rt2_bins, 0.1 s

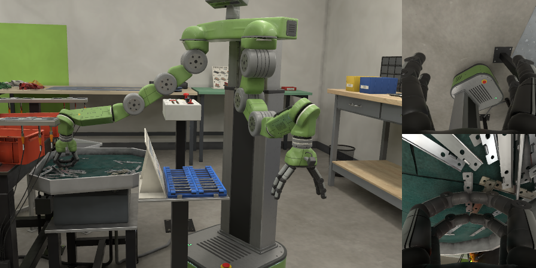R 564 -558 9, -8 -33 -94, 96 -27 1, 0, tips 19 -6 131, 18 8 131, -18 7 131, -18 -6 131. L 245 540 114, 0 0 -100, 83 -56 0, 126, tips 18 74 147, 18 -74 147, -18 -74 147, -18 74 147. Base. Camera 1234 1228 514, -63 -75 -18, -77 64 2

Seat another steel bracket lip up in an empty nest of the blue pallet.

0 128 128 134 128 128 128 255 128 128 128 128 128 128 128 128 127 128 129 127 128 128 128 128 128 128 0 128 128 128 128 128 128 128 128 128 128 128 128 128 128 128
